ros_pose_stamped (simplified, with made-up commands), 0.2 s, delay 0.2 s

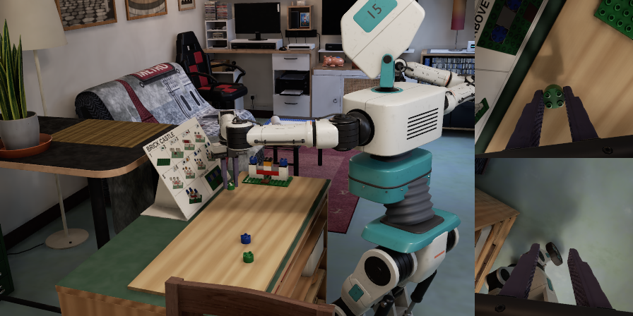R 280 -370 194, 0 0 -100, -63 -78 0, 44. L 543 292 61, 0 0 -100, -37 -93 0, 30. Base. Camera -897 1406 803, 74 -59 -33, -64 -77 -4
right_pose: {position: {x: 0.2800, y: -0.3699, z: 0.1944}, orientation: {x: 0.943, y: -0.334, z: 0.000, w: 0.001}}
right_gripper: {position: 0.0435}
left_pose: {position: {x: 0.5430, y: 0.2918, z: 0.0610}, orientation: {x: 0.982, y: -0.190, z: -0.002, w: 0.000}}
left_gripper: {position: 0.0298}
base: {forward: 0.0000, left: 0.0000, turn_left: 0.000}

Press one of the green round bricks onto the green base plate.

right_pose: {position: {x: 0.2804, y: -0.3700, z: 0.1941}, orientation: {x: 0.943, y: -0.334, z: 0.000, w: 0.001}}
left_pose: {position: {x: 0.5735, y: 0.2086, z: 0.0652}, orientation: {x: 0.930, y: -0.367, z: 0.001, w: -0.001}}
left_gripper: {position: 0.0199}
